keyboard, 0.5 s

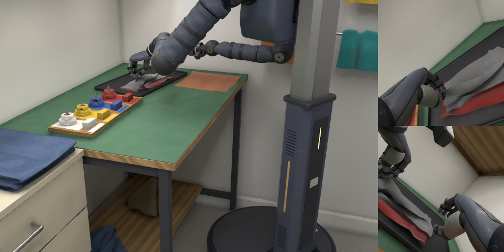R -87 509 2035, -58 76 31, -72 -65 24, 33, tips 15 23 125, 21 70 125, 4 71 126, -12 71 122, -27 73 109. L -221 530 1875, -20 98 9, 88 22 -41, 0, tips 15 -43 122, 21 -57 125, 4 -55 124, -13 -53 122, -28 -54 109. Base. Camera 596, 0 38 93, 100 0 0

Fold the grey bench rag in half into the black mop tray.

L> a16 f5 w1 q2 j1
